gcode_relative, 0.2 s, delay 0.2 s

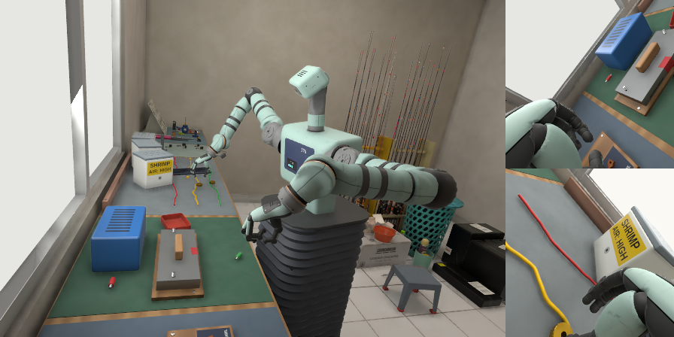R 321 -498 64, 0 0 -100, 98 -18 0, 38, tips 13 14 105, 18 65 105, 3 64 105. L 489 398 217, 0 0 -100, -90 43 0, 5, tips 14 -26 90, 15 -52 92, 5 -37 62. Base. Camera 819 902 569, -48 -83 -29, -88 46 12

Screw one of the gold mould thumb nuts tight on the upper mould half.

T1 G91 G1 X0.3 Y0.6 Z-4.2 A0.0 B0.0 C0.0 S37.9
